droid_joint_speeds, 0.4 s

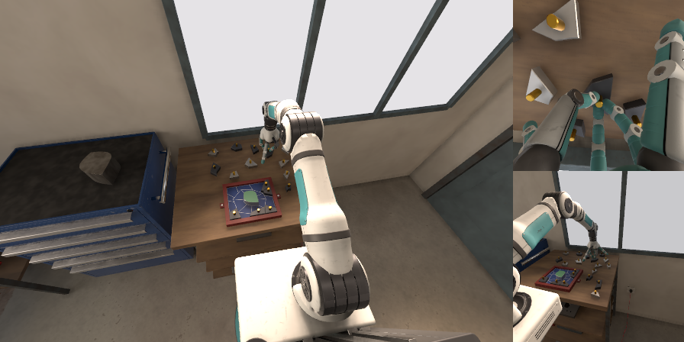R joints 1 61 60 0 59 -45, 756 -12 38, -1 -1 -100, 71 70 -1, 7, tips 0 -11 147, 112 -37 130, 7 10 147, -7 9 146, -111 -36 131. Torso joints 725. Base. Camera 18 175 804, 61 -10 -79, -16 -99 0

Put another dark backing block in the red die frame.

[0.00, -0.02, 0.01, 0.00, 0.01, 0.00, 1.00, 0.000, 0.003, -0.003, -0.019, 0.006, 0.014, -0.002, -0.005, -0.003, 0.003, -0.004, -0.004, 0.020, 0.007, 0.016, 0.000, 0.000, 0.000, 0.000]
